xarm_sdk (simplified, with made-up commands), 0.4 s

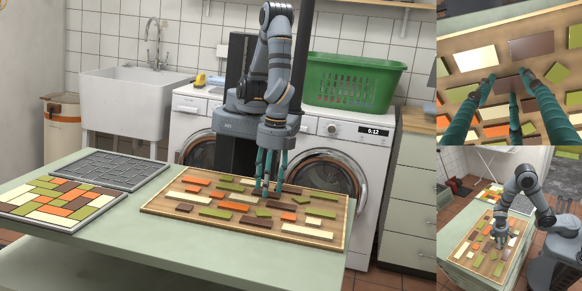R 425 193 29, 0 0 -100, -54 84 0, 59. Camera 1891 456 573, -92 -27 -27, -31 95 9
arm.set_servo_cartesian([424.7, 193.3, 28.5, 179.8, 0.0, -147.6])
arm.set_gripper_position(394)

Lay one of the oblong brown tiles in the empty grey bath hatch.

arm.set_servo_cartesian([425.2, 190.3, 36.5, 179.8, -0.1, -147.6])
arm.set_gripper_position(324)
